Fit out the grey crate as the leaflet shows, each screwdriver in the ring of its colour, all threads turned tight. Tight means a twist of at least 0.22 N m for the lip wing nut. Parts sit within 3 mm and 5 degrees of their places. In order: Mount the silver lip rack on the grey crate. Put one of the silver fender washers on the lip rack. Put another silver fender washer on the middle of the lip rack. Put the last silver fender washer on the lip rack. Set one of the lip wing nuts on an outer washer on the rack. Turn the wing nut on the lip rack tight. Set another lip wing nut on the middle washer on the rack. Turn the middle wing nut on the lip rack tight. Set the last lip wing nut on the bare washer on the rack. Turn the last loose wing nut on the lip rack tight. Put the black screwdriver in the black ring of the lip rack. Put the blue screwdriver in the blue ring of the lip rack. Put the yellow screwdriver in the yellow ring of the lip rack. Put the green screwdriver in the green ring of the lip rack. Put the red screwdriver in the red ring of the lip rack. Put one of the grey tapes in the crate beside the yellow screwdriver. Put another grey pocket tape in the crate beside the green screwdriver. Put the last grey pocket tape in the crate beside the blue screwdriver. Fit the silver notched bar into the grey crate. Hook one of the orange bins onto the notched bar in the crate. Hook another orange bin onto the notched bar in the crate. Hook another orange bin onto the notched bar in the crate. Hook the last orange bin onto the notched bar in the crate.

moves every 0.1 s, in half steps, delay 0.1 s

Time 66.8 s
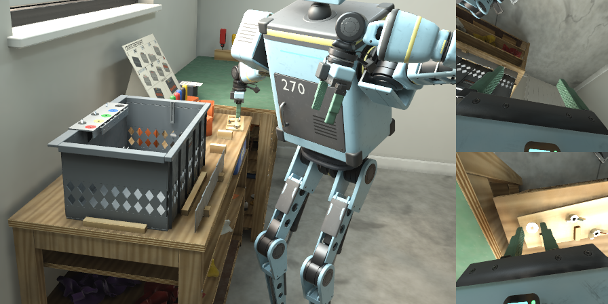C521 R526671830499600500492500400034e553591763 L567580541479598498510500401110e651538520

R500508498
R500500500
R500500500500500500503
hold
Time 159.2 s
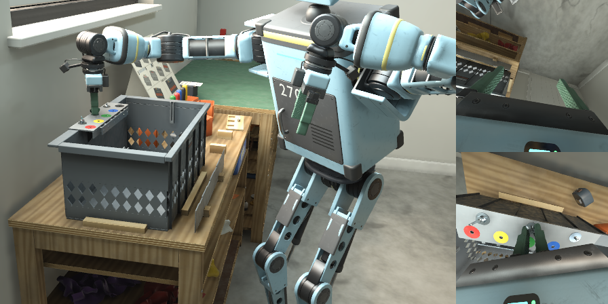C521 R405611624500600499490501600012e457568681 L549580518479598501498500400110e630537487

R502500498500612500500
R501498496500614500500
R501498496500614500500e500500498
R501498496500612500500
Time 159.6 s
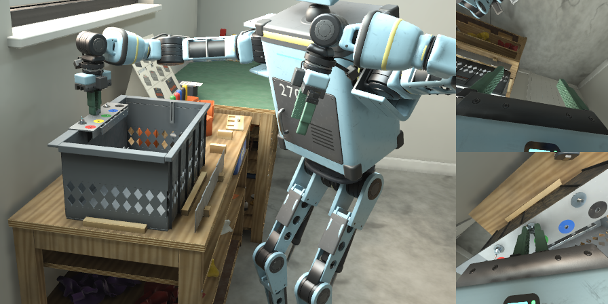C521 R405611624500600499567501574012e457569680 L549580519479598501498500400110e630537487

R501498496500612500500
R501498496500612500500
R499498496500612502500
R499498496500614502500e500502498
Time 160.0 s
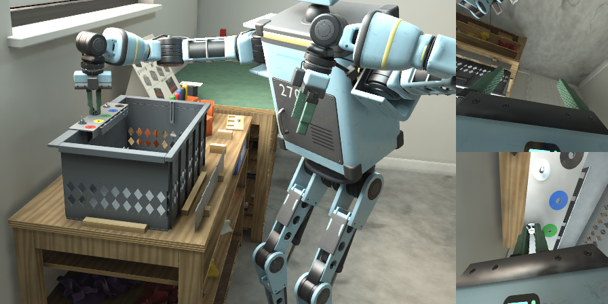C521 R405611624500600499600500501012e458570679 L549580519479598501498500400110e630537487

R499498496500614502500
R499498496498614502500
R499498496498612502500
R499498496498612502500
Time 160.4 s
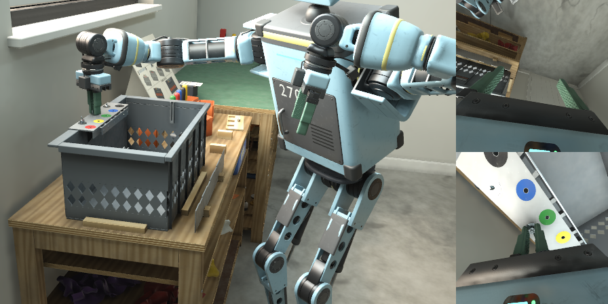C521 R405611624500600499567499426012e458571679 L549580519479598501498500400110e630537487

R499498496500612502500e502502498
R499498496500614502500
R499498496498608502500
R500500500500464500500
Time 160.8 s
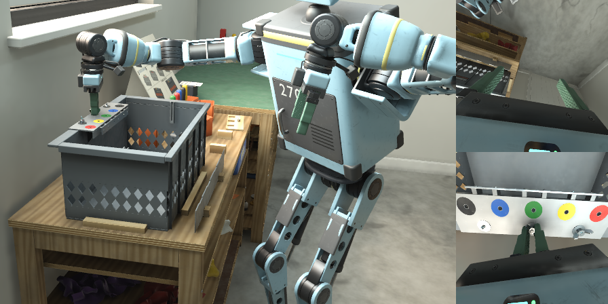C521 R405611624500600499494499400012e458573679 L549580519479598501498500400110e630537487

hold
hold
hold
R500500498500498500500
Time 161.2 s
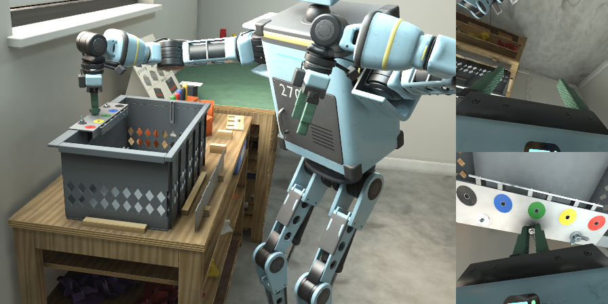C521 R405611624500600499528499404013e458572679 L549580518479598501498500400110e630537487

R500500498500498500531
hold
hold
hold
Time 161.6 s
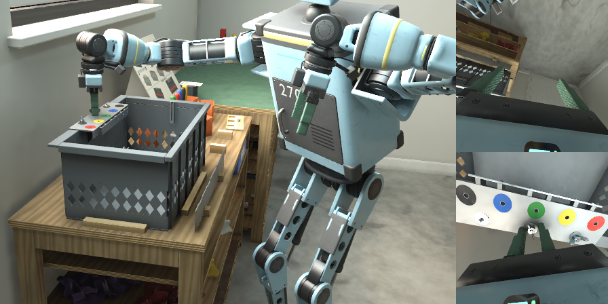C521 R405611623500600499528499404041e458572679 L549580518479598501498500400110e630537487

R500500502
hold
R500490502
R500466502
